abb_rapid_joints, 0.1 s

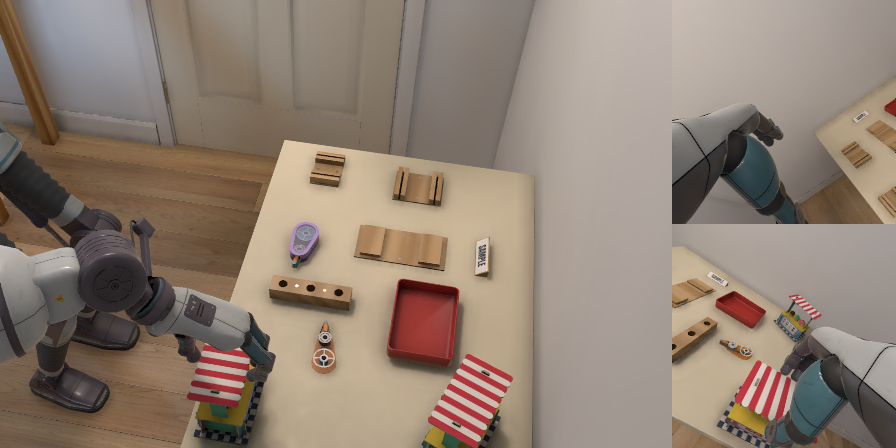R joints 91 80 -70 120 59 -56 44, 660 -384 938, 1 4 -100, 100 8 1, 72, tips 21 10 153, 30 102 154, 6 103 155. L joints 101 53 -32 109 64 -108 37, 706 332 1264, 0 0 -100, -100 0 0, 119, tips 22 14 152, 30 -130 154, 6 -130 154. Torso joints 431. Base. Camera 940 -886 1885, -15 64 -76, 97 25 2
T_ROB_R: MoveAbsJ [90.8,79.9,-70.0,120.3,59.2,-55.9,44.0], vmax, fine, tool0;
T_ROB_R: g_MoveTo 72.0;
T_ROB_R: Set_thumb [21.2,10.2,153.1];
T_ROB_R: Set_index [30.0,102.0,154.4];
T_ROB_R: Set_middle [6.1,103.0,154.9];
T_ROB_L: MoveAbsJ [101.0,52.7,-32.4,109.1,64.4,-107.8,36.6], vmax, fine, tool0;
T_ROB_L: g_MoveTo 119.0;
T_ROB_L: Set_thumb [21.5,13.7,151.9];
T_ROB_L: Set_index [29.9,-129.6,153.6];
T_ROB_L: Set_middle [5.8,-130.1,154.5];
Set_torso [430.7];
Set_base [0.0,0.0,0.0];

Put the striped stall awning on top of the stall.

T_ROB_R: MoveAbsJ [90.7,79.9,-70.1,120.2,59.1,-55.8,44.0], vmax, fine, tool0;
T_ROB_R: g_MoveTo 73.6;
T_ROB_R: Set_thumb [21.0,9.4,153.1];
T_ROB_R: Set_index [30.0,102.9,154.4];
T_ROB_R: Set_middle [6.1,104.0,154.9];
Set_base [0.0,-0.1,0.0];
